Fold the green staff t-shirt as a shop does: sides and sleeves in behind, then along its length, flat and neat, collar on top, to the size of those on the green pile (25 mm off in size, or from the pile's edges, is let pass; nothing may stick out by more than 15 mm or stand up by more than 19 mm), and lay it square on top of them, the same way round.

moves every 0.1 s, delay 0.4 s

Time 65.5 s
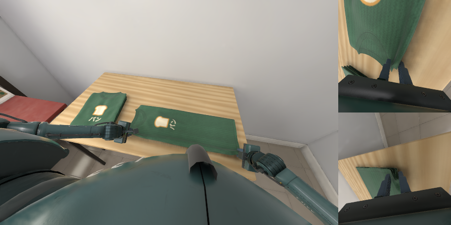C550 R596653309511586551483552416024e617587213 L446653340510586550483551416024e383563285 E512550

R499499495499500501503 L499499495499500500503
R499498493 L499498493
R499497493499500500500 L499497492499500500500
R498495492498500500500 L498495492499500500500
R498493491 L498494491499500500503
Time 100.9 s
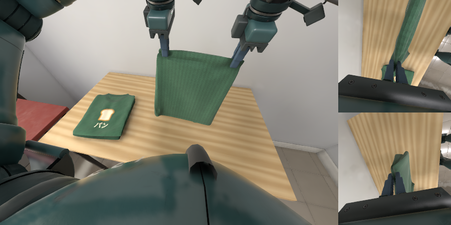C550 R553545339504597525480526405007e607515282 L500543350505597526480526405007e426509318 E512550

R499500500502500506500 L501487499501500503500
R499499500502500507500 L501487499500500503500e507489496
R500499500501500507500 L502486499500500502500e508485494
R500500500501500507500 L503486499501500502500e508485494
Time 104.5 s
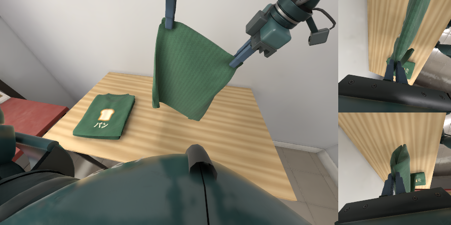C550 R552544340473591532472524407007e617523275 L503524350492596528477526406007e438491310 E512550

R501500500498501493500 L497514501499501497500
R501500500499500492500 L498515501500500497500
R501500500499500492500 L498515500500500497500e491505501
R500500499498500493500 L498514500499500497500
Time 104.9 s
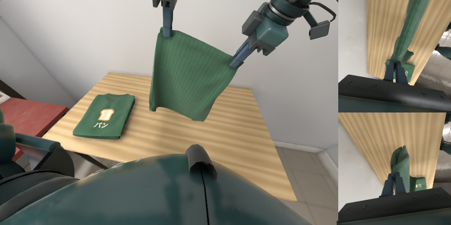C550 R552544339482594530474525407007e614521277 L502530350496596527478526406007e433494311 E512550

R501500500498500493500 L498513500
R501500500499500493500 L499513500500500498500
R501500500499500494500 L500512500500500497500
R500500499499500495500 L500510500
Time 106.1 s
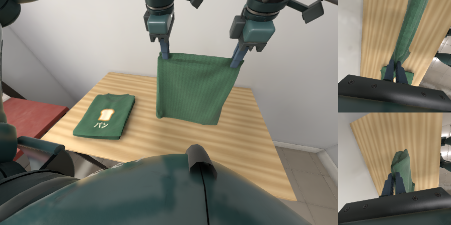C550 R553545339509597524482526405007e605513283 L500546350507597525481526405007e424503314 E512550

hold
hold
hold
B500499500
B501494500
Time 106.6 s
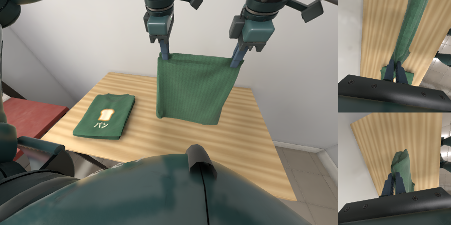C550 R553545339509597524482526405007e605513283 L500546350507597525481526405007e424503314 E512550

B503486500
B505479500
B506473500
B506471500
B506471500
B506473500
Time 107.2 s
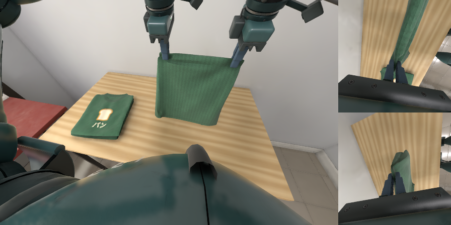C549 R553544339509597524482526405007e604513283 L500546350507597525481526405007e423503314 E512550

B505477500
B504484500
B502493500
hold
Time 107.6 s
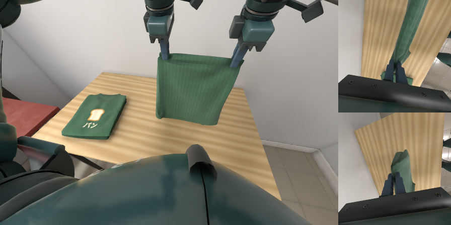C549 R553545339509597524482526405007e603513283 L500546350507597525481526405007e422503314 E512550

hold
hold
hold
hold
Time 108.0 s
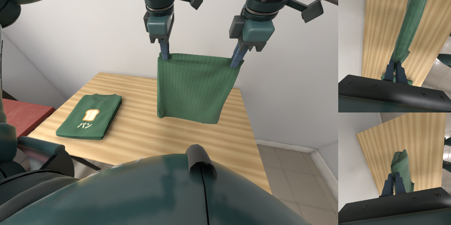C550 R553545339509597524482525405007e605513283 L500546350507597525481526405007e424503314 E512550

hold
hold
hold
hold
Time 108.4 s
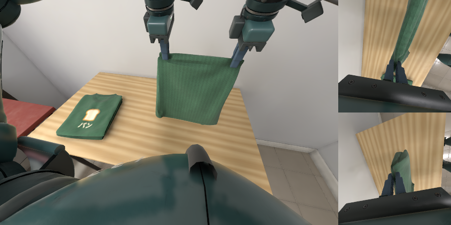C550 R553545339509597524482525405007e605513283 L500546350507597525481526405007e424503314 E512550

hold
hold
hold
hold
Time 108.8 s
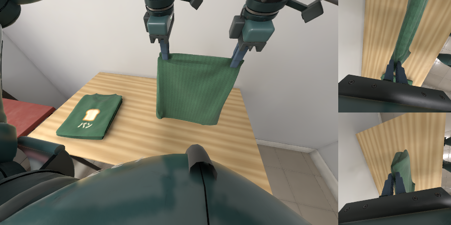C550 R553545339509597524482526405007e605513283 L500546350507597525481526405007e424503314 E512550

hold
hold
hold
hold
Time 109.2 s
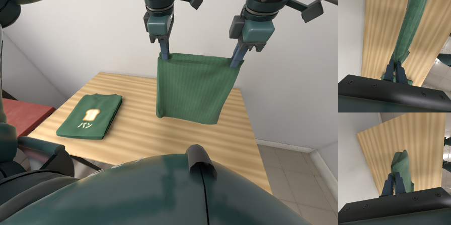C550 R553545339509597524482526405007e605513283 L500546350507597525481526405007e424503314 E512550

hold
hold
hold
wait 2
R501500501500498500500 L501498498500499500500
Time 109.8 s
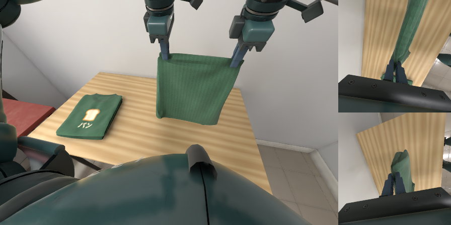C550 R553545339509597524482526405007e605513283 L500546350507597525481526405007e424503314 E512550

R503500502499497501500 L501496496499497501500
R504499503499496502500 L502496494498496501500
R504499503499495501500 L502498494498495501500
R504500504498494501500 L502499493499494501500
R504500505498494501500 L503500492498494500500
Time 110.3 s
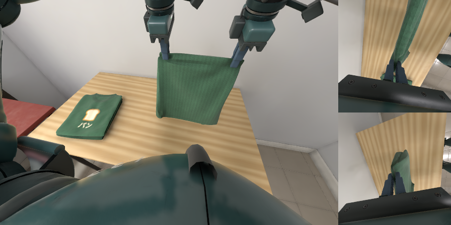C550 R553545340509597524483525405007e605513283 L501545350506597525482526405007e424503314 E512550

R505499505498493501500 L504500491498493500500
R506499505498492501500 L505500491498492501500
R506499505498492501500 L505500490497492501500
R506499505497492501500 L506500488496492500500
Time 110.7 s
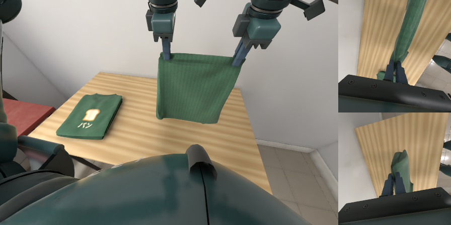C550 R555545341505597522490522403007e606514282 L501545347503597523490523403007e426501314 E512550

R505500505497491501500 L507499488497491500500
R505500506497490500500 L507499487497490500500
R506500507497489500500 L509500486496490500500
R506500506497489500500 L510499486496490500500e510494498
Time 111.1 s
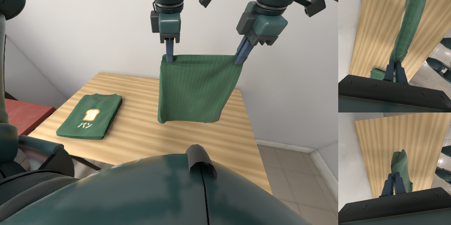C550 R558544344501598519501519402007e607516283 L503545342500598519502519402007e429500314 E512550

R506499506496489499500 L510499486496489499500e510493497
R506499506496489499500 L511499484496488499500
R505500506497488498500e493494504 L512499484496488499500
R505500506496488498500e492490502 L514499485496488498500
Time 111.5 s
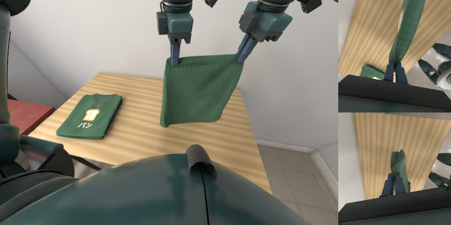C550 R560544346497599514517514402007e606516284 L507545337498599514517514402007e433498314 E512550

R505499506496488498500e491492503 L515499484496488498500
R504500506496488498500e491497504 L515499484495488498500
R504500506496487498500e489495505 L516499484495488498500
R504500505496487498500e489492504 L516499484496487498500
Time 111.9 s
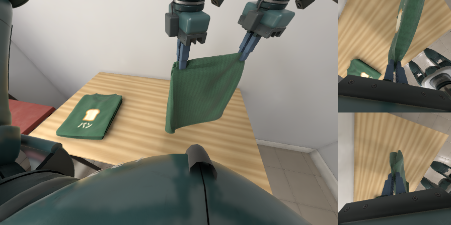C550 R563544349498600508534508406007e603516286 L512545330497600508534508406007e438496313 E512550

R504500504497488498500e490493504 L517499484496487497500
R504500503497488497500e489494505 L518499484496488497500
R503500503496487497500e488493504 L519499484496488497500
R503500503496487497500 L519499485497488496500
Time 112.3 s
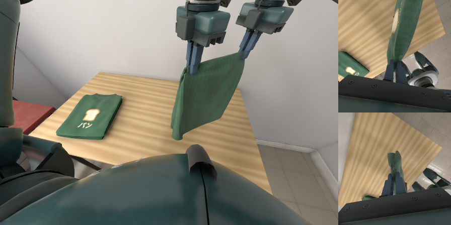C550 R565544352499600501552501414007e598513288 L519545323499600501551501414007e443494313 E512550

R502500502497488496500e489494503 L519499485497488496500
R502500501497488496500 L519499486496488497500
R502500501497488497500e491494502 L520500486496488497500
R503501501497489497500 L520500487497488496500
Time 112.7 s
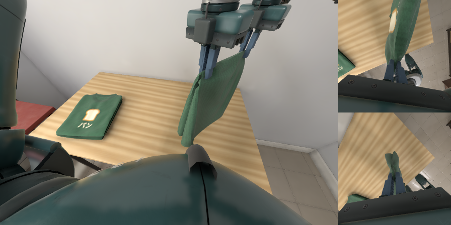C550 R566544353504600495567494426007e593510289 L527544315504600495567494426007e448493312 E512550

R502500500498489496500 L520499487498489496500
R501500499498489496500e494493499 L519499488498489496500
R501501498498489496500 L519500489498489496500
R501501498498490496500 L518500489498490496500
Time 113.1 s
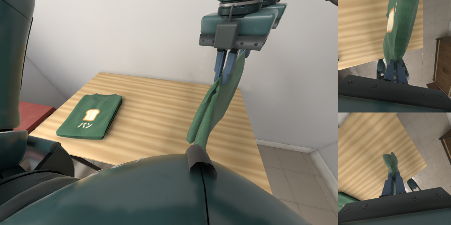C550 R567545354510599492579487440007e589508290 L535544309510599492579487440007e453492311 E512550

R501501498498491497500 L518499490498491496500e509495494
R501500498498491497500 L517499491498491496500
R501500498499491497500 L516500491498492496500
R501500498499492497500e499493497 L515500492499492497500
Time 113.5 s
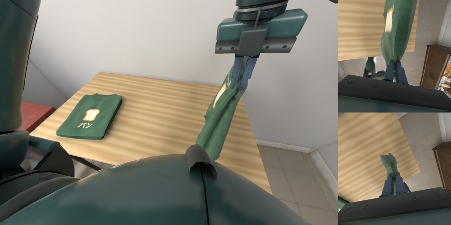C549 R568545353518598491587480454007e587505290 L544544304517598491587481455007e457491310 E512550

R501500497499493497500 L514499493499493497500
R501500497499493497500 L513499494499494497500
R501500498499494497500e499495497 L512499495499494497500
R500500498499495498500 L511500495499494497500
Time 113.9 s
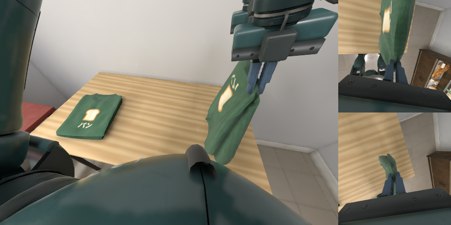C550 R568545353523597492591475467007e586505290 L551544299524597491591475467007e461489308 E512550

R500500497499495498500 L509500496499495498500
R501501498500496498500 L508499497500496498500
R501500499500498499500 L505499498
hold
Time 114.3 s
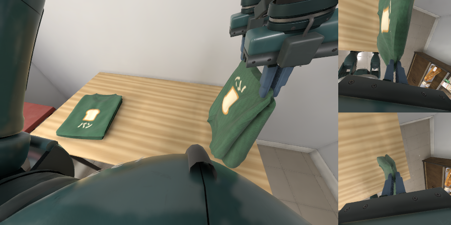C550 R569545351528596493593471476007e586502289 L557544297528596492593471476007e465488306 E512550

hold
R499500500
hold
hold
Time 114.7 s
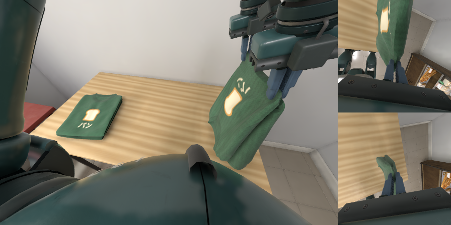C549 R569546351531595494593469481007e587502288 L559544296531595494593469480007e466488305 E512550

B500499500
B500493500
B500485500
B500477500
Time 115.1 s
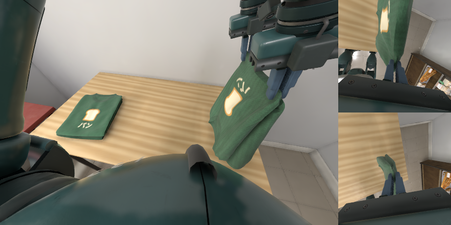C550 R569545351530595494593469481007e587502288 L559544296531595494593469480007e466488305 E512550

B500473500
B500472500
B500476500
B500482500
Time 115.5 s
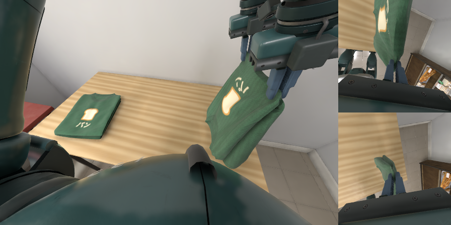C550 R569545351531595494593469481007e586502289 L559544296531595494593468480007e466488305 E512550

B500491500
hold
hold
B500499500
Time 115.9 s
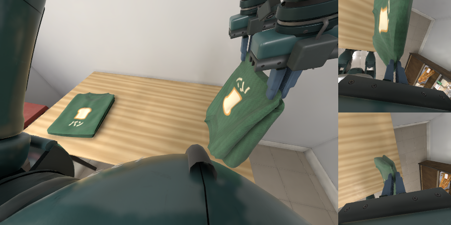C549 R569546351530595494593469481007e585502289 L559544296531595494593469480007e465488305 E512550

B500497500
B500496500
B500495500
B500494500
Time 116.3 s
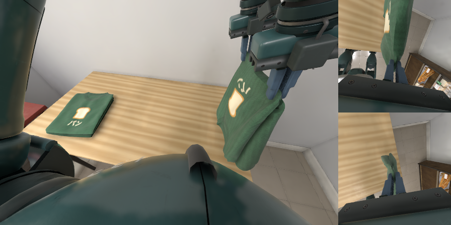C550 R569545351531595494593469481007e587502288 L559544296531595494593469480007e467488305 E512550

B500494500
B500493500
B500492500
B500492500
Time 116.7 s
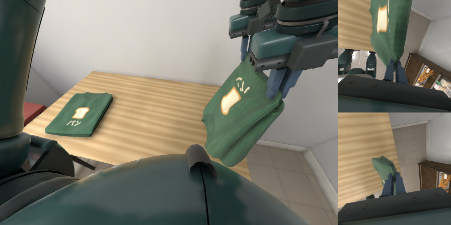C550 R569545351531595494593469481007e587502288 L559544296531595494593469480007e466488305 E512550

B500492500
B500491500
B500490500
B500490500
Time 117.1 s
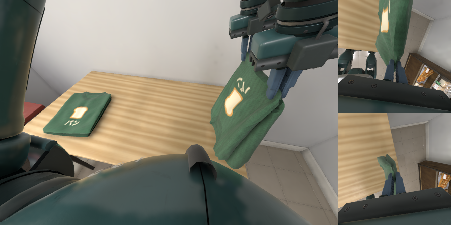C550 R569546351531595494593469481007e586502288 L559544296531595494593469480007e466488305 E512550

B500490500
B500489500
B500489500
B500490500
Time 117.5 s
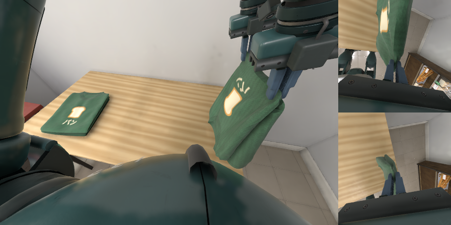C550 R569546351530595494593469481007e586502289 L559544296531595494593469480007e466488305 E512550

B500490500
B500490500
B500490500
B500490500
